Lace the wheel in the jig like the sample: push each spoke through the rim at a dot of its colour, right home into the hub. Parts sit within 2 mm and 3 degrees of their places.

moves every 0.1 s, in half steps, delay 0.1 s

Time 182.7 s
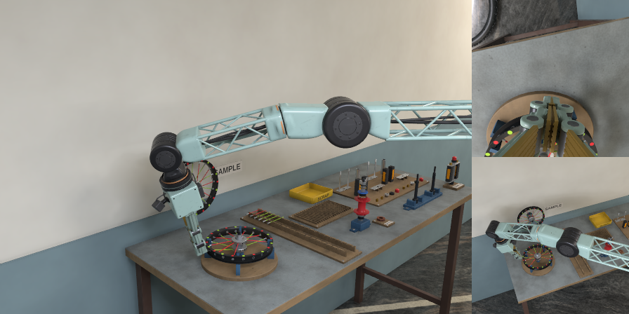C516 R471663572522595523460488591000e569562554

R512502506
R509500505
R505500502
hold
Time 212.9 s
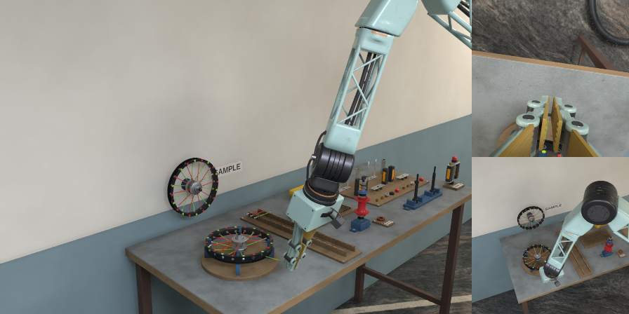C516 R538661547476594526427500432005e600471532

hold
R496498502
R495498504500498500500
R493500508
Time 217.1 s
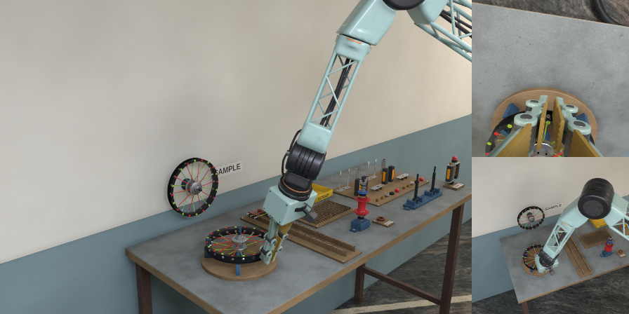C516 R523663563475593526427500431010e595478544

R501502502
R501502502499500498490
R500500500
R500500500500500500500
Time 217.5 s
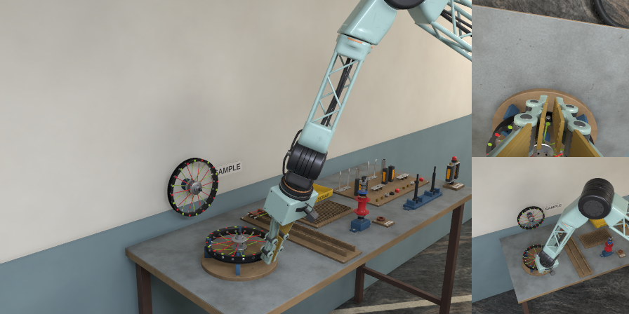C516 R523663562475593526428500431010e595478544

hold
hold
hold
hold
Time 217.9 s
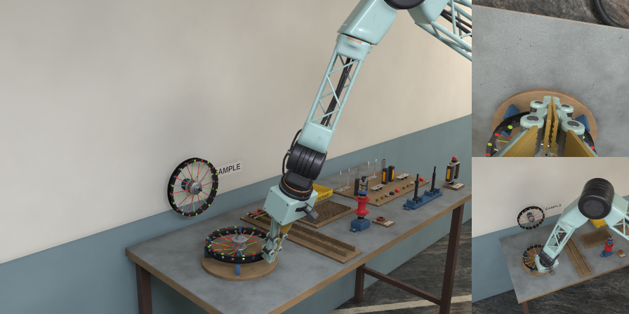C516 R523663562475593526428500431000e595478544

R495502504
R491502509
R491502509
R495500504
hold
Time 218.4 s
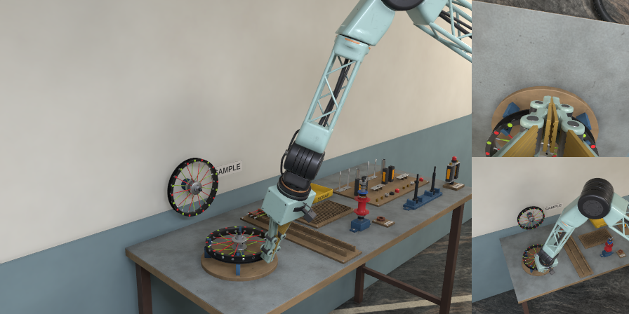C516 R522664564475593526428500431000e594478545

hold
R504492494
R512482492
R517464521503506501500
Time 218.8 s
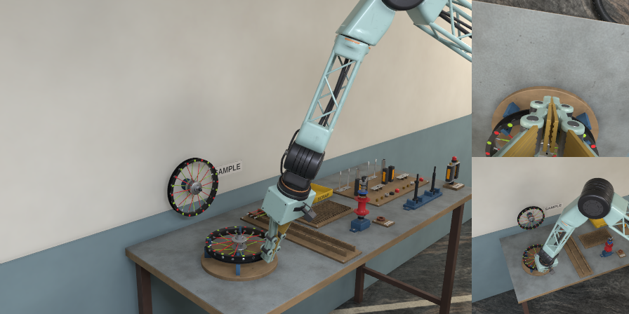C516 R522663563475593526428500431000e595478545

R514452560505516502510
R504448600510536506500
R494452621513554509500
R483470635515566508500
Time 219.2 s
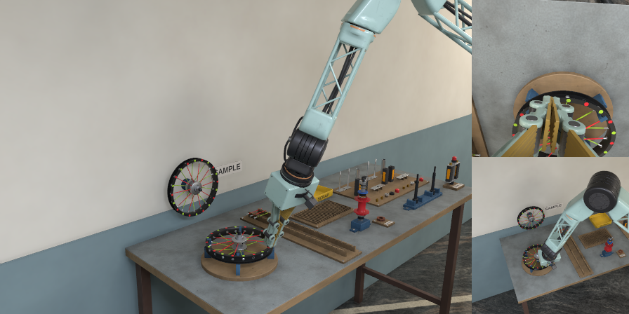C516 R525653575476592532419500441005e599471550

R477486642517574507500
R473504642516576506500
R469516639513574505500
R469532637511574504500
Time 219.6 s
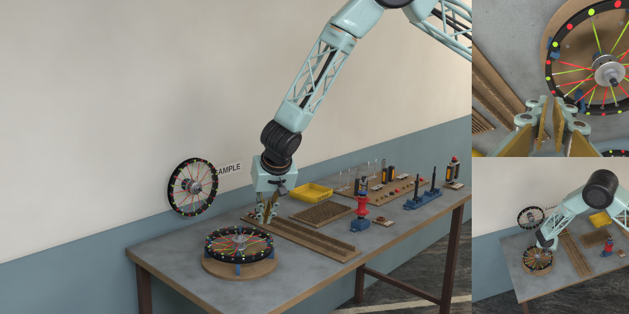C516 R520649604493587548401498489010e594479561

R469546633508572503500
R473550615505564502500
R477548600503558501500
R479546586503554501500
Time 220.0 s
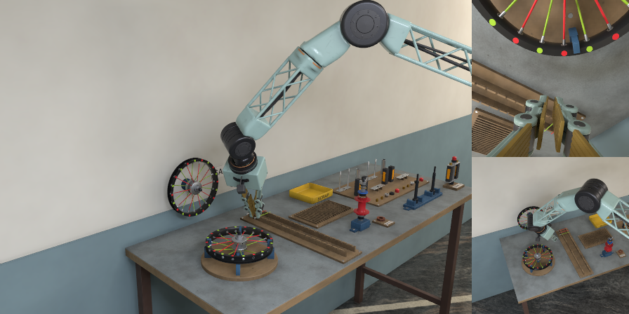C516 R514657632520586547409499542010e583504578

R480548578500548500500
R486540562498534501500
R490530545499518503500
R494518525502506504500
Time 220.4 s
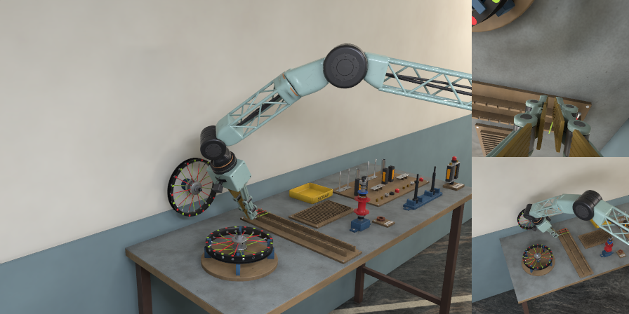C516 R510666648537586535430501571010e577532594

hold
hold
R498502501
R499512503
